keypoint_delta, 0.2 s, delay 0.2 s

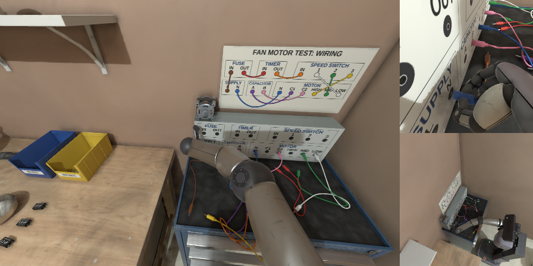R 60 524 532, 2 71 70, 96 17 -21, 2, tips 12 29 90, 15 48 93, 5 38 53, -8 36 47. Base. Head 6 38. Camera 1530, 0 61 79, 100 0 0

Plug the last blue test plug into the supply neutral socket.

R518502506470491502459496504t505518490i504482487m500500500r500500500 E500500
